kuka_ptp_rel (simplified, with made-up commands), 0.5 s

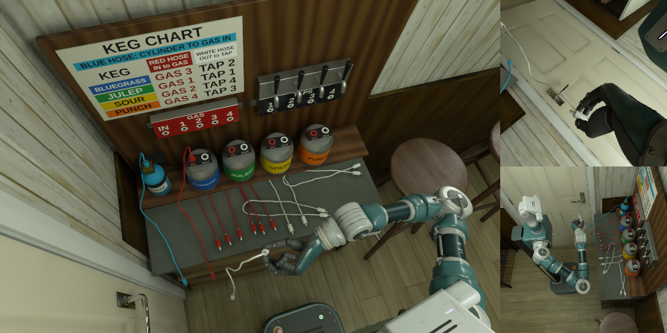R joints 61 38 -64 135 -88 43 67, 333 140 1188, 46 87 -18, -86 38 -35, 10, tips 15 32 124, 24 57 125, 6 57 125, -10 43 56, -22 42 51. Torso joints 791. Base. Camera 188 232 2057, 41 -12 -91, -29 -96 0

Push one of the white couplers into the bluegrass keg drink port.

PTP_REL {A1 -9.82, A2 -3.08, A3 -2.79, A4 -13.64, A5 1.27, A6 -8.08, A7 -15.43}
GRIP(0.0)
SET_middle({middle_x 0.3, middle_y 2.0, middle_z 1.0})
SET_torso({t1 -1.7})
